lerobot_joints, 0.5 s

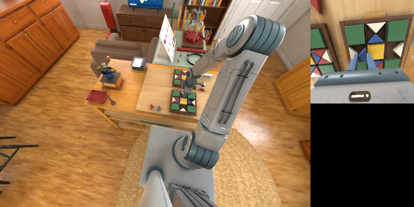R joints 11 38 16 119 -23 26 -68, 491 17 66, -1 0 -100, -100 -1 1, 26. Torso joints 535. Base. Camera -12 162 757, 47 9 -88, 19 -98 0
{"j1.pos": 11.2, "j2.pos": 38.1, "j3.pos": 16.3, "j4.pos": 119.5, "j5.pos": -23.2, "j6.pos": 26.1, "j7.pos": -68.0, "grip.pos": 23, "t1.pos": 535.3, "forward.pos": 0.0, "left.pos": 0.0, "turn_left.pos": 0.0}

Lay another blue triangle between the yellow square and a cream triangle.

{"j1.pos": 10.0, "j2.pos": 40.2, "j3.pos": 14.8, "j4.pos": 119.3, "j5.pos": -24.2, "j6.pos": 24.0, "j7.pos": -67.0, "grip.pos": 18, "t1.pos": 535.3, "forward.pos": 0.0, "left.pos": 0.0, "turn_left.pos": 0.0}
